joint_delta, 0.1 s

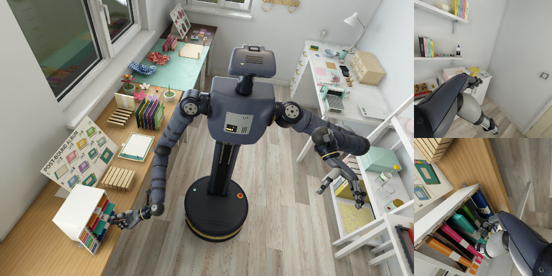R joints 9 27 -19 73 -43 -75 -86, 488 -542 144, 38 -88 28, 1 -29 -96, 21, tips 15 29 125, 24 65 125, 6 64 125, -9 41 59, -21 40 53. L joints 59 73 -29 141 37 -99 123, 493 330 596, 78 -23 -58, -41 -89 -20, 96, tips 15 12 123, 21 -106 124, 4 -106 125, -13 -107 122, -28 -104 102. Torso joints 815. Base. Camera 913 -123 1263, -68 -1 -74, -10 99 8

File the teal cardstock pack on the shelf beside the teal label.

R505501502514504489485499t500500499i500499500m500500500r500500505l500500504 L502498499500500498499500
